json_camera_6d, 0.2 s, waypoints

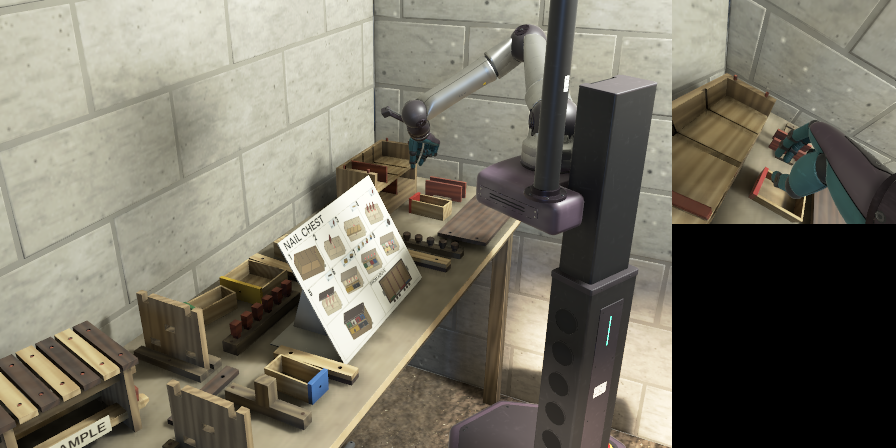R 243 -187 2173, -11 82 56, 53 -42 73, 19, tips 15 29 125, 24 64 126, 6 64 126, -10 40 66, -21 39 60. Base. Camera 930, -3 -90 -43
{"arm": {"position": [0.243, -0.187, 2.173], "rotation": [-0.839, -0.380, 0.389, 0.531, -0.424, 0.733], "gripper": 0.019, "thumb": [0.015, 0.029, 0.125], "index": [0.024, 0.064, 0.126], "middle": [0.006, 0.064, 0.126], "ring": [-0.010, 0.040, 0.066], "little": [-0.021, 0.039, 0.060]}, "base": [0.000, 0.000, 0.000]}

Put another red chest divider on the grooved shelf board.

{"arm": {"position": [0.305, -0.178, 2.232], "rotation": [-0.845, -0.376, 0.380, 0.523, -0.436, 0.732], "gripper": 0.019, "thumb": [0.015, 0.029, 0.125], "index": [0.024, 0.064, 0.126], "middle": [0.006, 0.064, 0.126], "ring": [-0.010, 0.041, 0.066], "little": [-0.021, 0.039, 0.060]}, "base": [0.000, 0.000, 0.000]}
